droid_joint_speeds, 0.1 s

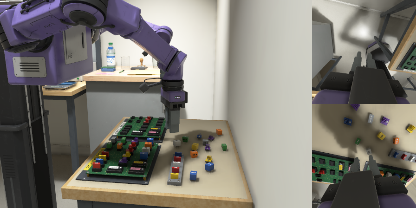R joints 108 31 54 102 -59 -72 58, 485 -125 61, 0 0 -100, 41 -91 0, 30. L joints 163 75 7 123 71 87 -171, 403 364 128, 1 0 -100, 0 -100 0, 19. Torso joints 745. Base. Camera 560 -996 357, -14 96 -24, 99 14 -1

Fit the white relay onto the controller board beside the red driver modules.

[-0.17, 0.00, 0.02, -0.17, -0.07, 0.04, -0.34, 0.69, -0.03, -0.01, 0.02, 0.00, 0.00, -0.01, 0.01, 0.80, 0.004, 0.000, 0.000, 0.00]
